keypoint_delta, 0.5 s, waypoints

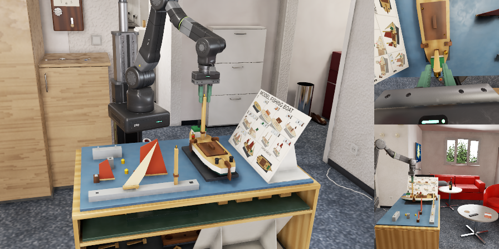R 85 436 1465, -1 100 0, -95 -1 -32, 24. Base. Camera 713, 1 35 94, 100 -3 0

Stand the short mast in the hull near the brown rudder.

R490444476507499503495500500 B500500500
